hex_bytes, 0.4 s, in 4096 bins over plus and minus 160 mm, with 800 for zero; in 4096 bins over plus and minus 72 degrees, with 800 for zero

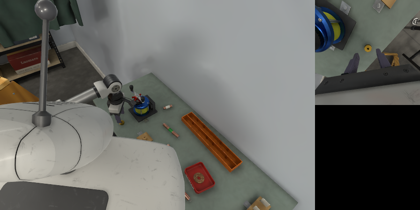R -198 766 618, 0 100 2, -13 2 -99, 50. Camera 826, -1 74 67, 100 1 0

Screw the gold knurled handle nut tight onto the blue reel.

7FB80A86B7F280583D8BB
